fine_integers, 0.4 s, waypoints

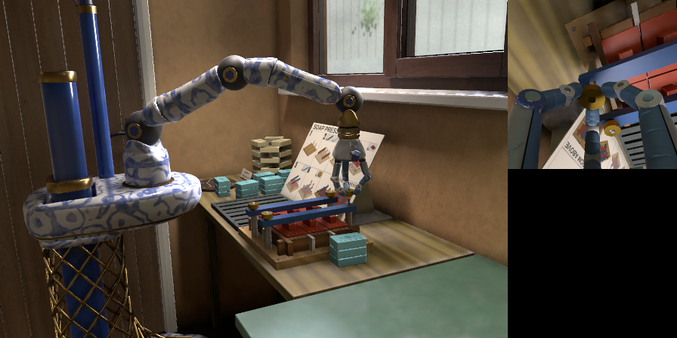R 569 -346 133, 0 0 -100, -63 78 0, 26, tips 0 -21 146, 18 10 146, -18 11 146. Base. Camera -92 -1375 468, 34 92 -21, 93 -35 -4
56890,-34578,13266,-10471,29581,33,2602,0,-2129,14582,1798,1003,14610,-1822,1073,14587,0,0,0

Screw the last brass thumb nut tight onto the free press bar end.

56865,-34528,12303,-10495,29660,-10,1125,0,-1236,14226,690,356,14050,-687,346,14046,6,18,0
